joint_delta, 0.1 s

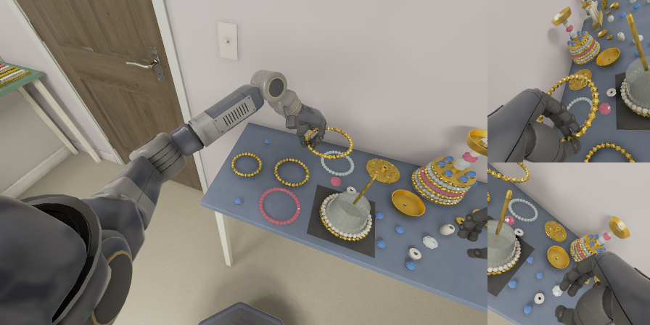R joints 96 103 -89 124 80 -52 36, 402 -329 215, 0 0 -100, 100 0 0, 19, tips 15 30 125, 24 64 125, 7 64 125, -10 40 66, -21 39 60. L joints 20 68 -59 66 75 -66 -26, 611 11 172, 4 -12 -99, -50 86 -12, 7, tips 15 -35 125, 24 -57 125, 7 -58 126, -10 -42 56, -22 -42 51. Torso joints 593. Base. Camera 106 27 631, 60 23 -76, 36 -93 0

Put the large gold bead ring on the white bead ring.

R500500500500500500500499t500501500i500500500m500500500r500500500l500500500 L488509522539545460461493t502479492i498509497m499510495r500500500l501500501 B500500500
